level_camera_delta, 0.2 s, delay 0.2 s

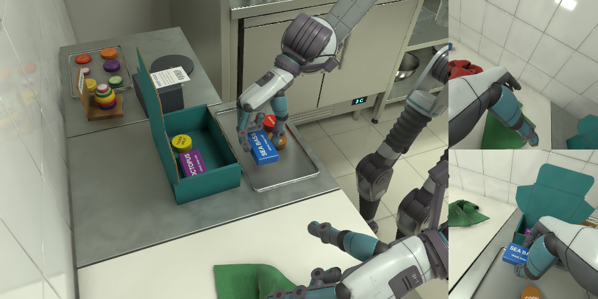R 78 596 620, 1 94 -33, -95 -9 -31, 29, tips 22 22 153, 22 90 154, 9 54 88. L 102 502 265, -70 54 47, 55 -1 83, 83, tips 21 14 152, 22 -125 154, 8 -54 93. Base. Camera 670, -1 71 71, 100 1 0

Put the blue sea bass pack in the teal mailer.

R431456491500497500485t501513498i502488498m500500494 L500500500500500500501t500500500i500496498m500500501 B500500500
